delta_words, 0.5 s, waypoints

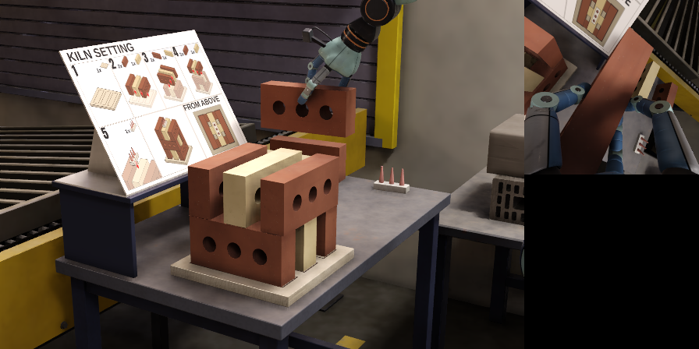R 107 328 1702, -55 79 28, 43 -2 90, 38, tips 0 -42 147, 7 18 140, -11 17 141. Base. Camera 633, 0 29 96, 100 0 0

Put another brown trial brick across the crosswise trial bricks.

R left 47 up 45 near 161 ccw 1 tipleft 1 close 15t500539484i486477485m518479485 B500500500
